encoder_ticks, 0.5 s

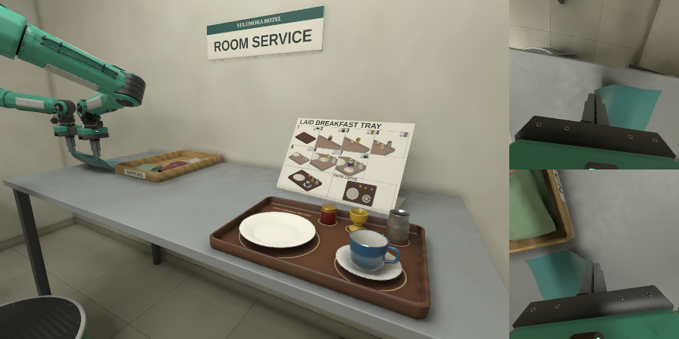R joints 66 16 -96 98 -116 81 -5, 482 18 94, 1 0 -100, -100 1 -1, 2. L joints 49 51 -76 111 -120 82 149, 486 245 93, 0 -1 -100, 100 0 0, 2. Torso joints 794. Base. Camera -174 -1210 335, 83 49 -25, 51 -86 0
2794,2235,955,3159,728,2965,1994,2,2609,2625,1189,3305,686,2980,3738,2,794,0,0,2048

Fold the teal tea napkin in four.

2792,2243,949,3249,719,3001,2069,0,2593,2673,1183,3409,676,2994,3794,0,793,0,0,2048
